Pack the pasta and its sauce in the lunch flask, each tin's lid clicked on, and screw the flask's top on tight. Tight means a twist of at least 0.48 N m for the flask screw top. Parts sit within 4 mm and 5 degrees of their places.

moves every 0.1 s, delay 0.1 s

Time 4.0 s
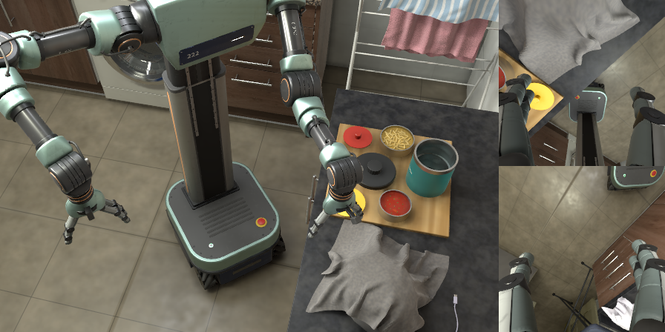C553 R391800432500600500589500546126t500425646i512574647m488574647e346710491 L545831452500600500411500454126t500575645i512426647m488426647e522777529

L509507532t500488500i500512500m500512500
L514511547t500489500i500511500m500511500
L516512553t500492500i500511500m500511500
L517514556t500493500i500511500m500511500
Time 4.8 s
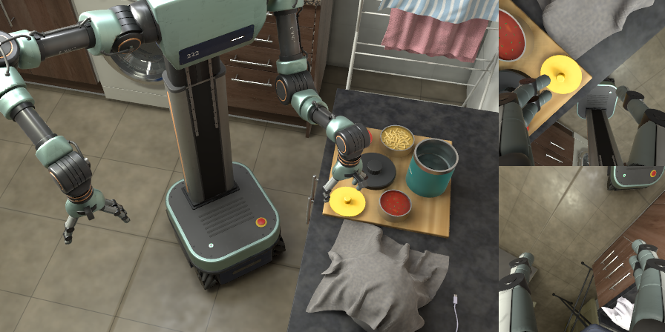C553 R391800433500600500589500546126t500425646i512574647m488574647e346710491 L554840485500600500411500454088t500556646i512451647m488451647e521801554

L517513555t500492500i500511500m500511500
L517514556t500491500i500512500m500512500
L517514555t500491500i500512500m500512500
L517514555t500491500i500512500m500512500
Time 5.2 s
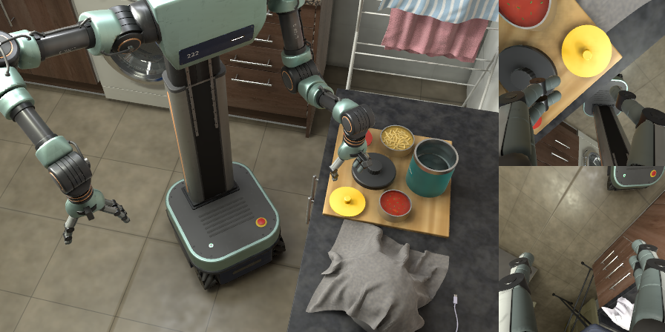C553 R391800433500600500589500546126t500425646i512574647m488574647e346710491 L562846509500600500411500454063t500545646i512466647m488466647e526809575

L517514555t500490500i500512500m500512500
L517513555t500488500i500506500m500506500
L517513554t500488500i500505500m500505500
L518514555t500487500
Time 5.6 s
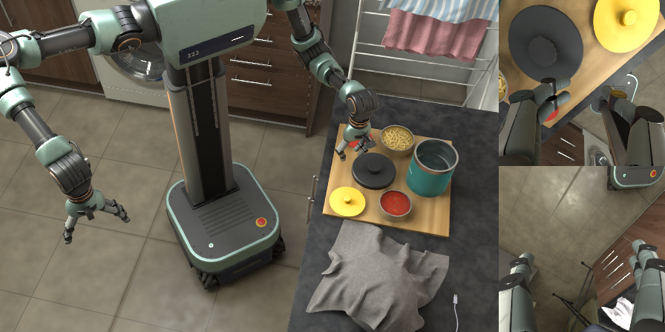C553 R391800433500600500589500546126t500425646i512574647m488574647e346710491 L568852531500600500411500454038t500533646i512477647m488477647e537809600

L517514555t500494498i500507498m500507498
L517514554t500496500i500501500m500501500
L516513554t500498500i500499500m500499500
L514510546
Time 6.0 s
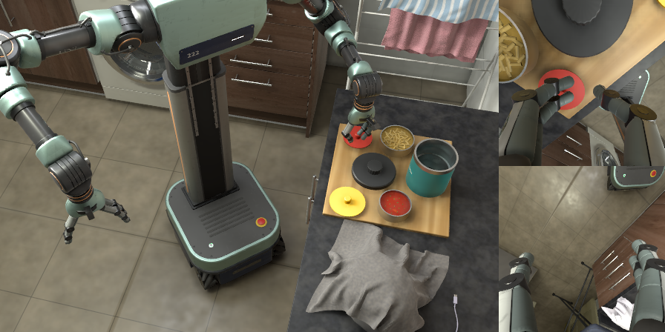C553 R391800433500600500589500546126t500425646i512574647m488574647e347710491 L575858554500600500411500454025t500524645i512481646m488481646e551795627

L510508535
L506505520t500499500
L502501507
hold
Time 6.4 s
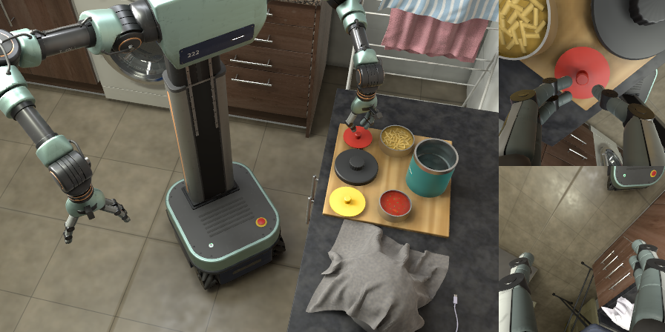C553 R391800433500600500589500546126t500425646i512574647m488574647e347710491 L579861566500600500411500454026t500522646i512479647m488479647e561778639

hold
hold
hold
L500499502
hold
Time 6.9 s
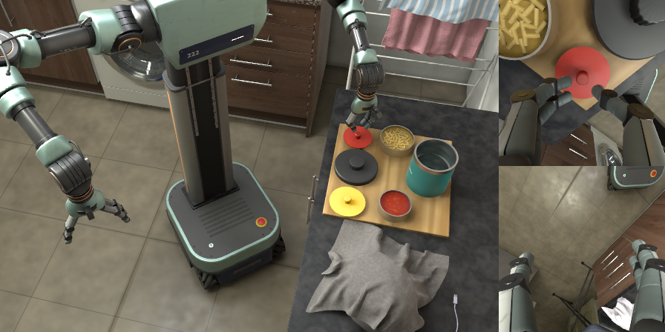C553 R391800433500600500589500546126t500425646i512574647m488574647e347710491 L579861566500600500411500454025t500522646i512479647m488479647e562777639

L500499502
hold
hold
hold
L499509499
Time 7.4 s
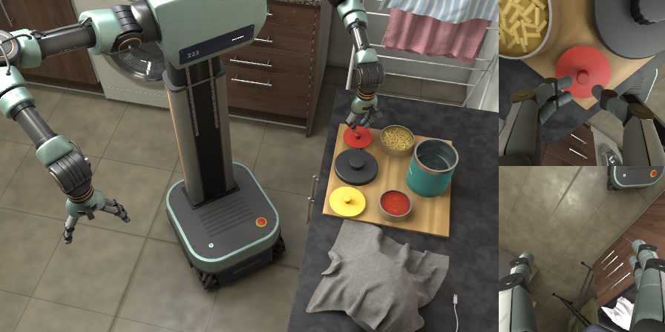C553 R391800433500600500589500546126t500425646i512574647m488574647e347710491 L579860566500600500411500454025t500522646i512479647m488479647e562776639

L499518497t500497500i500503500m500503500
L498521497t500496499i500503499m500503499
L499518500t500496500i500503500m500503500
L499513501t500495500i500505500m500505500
